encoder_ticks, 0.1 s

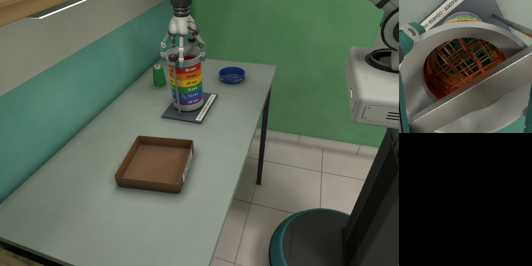R joints 9 48 67 1 62 -8, 736 -108 236, 4 0 -100, 100 -3 4, 137, tips 0 -77 147, 101 -33 138, 45 63 147, -44 61 147, -101 -33 138. Torso joints 866. Camera 317 869 671, 29 -74 -61, -95 -32 -6
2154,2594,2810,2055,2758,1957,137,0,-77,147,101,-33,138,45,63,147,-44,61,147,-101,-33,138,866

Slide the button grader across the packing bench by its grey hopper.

2154,2591,2814,2054,2756,1959,122,0,-49,148,95,-31,142,29,38,149,-29,40,148,-95,-31,142,866
